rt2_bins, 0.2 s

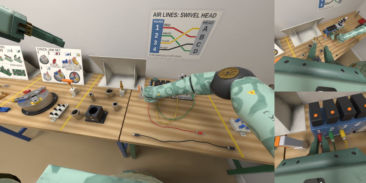R 605 -28 949, 72 -7 -69, -1 -100 10, 12. L 424 327 1333, 58 -49 -65, -65 -76 -1, 26. Base. Camera 123 12 1435, 70 10 -71, 14 -99 0

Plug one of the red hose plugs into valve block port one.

0 129 127 128 147 127 129 255 128 128 128 128 128 128 196 128 128 128
